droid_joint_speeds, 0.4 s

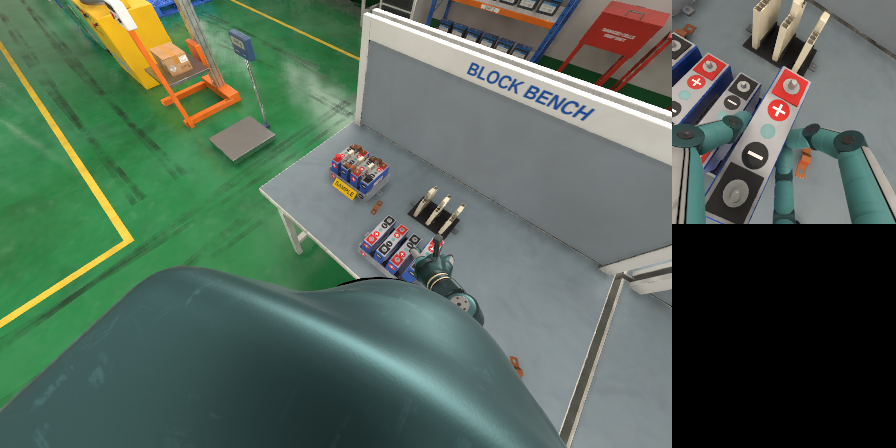R joints 36 -5 122 60 -98 66, 453 -82 159, 68 -1 -74, -11 -99 -9, 27, tips 0 -44 152, 9 5 144, -10 6 144. Torso joints 764. Base. Camera 87 36 821, 41 27 -87, 55 -84 0

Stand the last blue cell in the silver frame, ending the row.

[-0.01, 0.01, -0.04, 0.01, 0.00, -0.02, 0.91, 0.000, 0.000, 0.000, 0.005, -0.002, 0.003, -0.005, 0.000, 0.003, 0.000, 0.000, 0.000, 0.000]
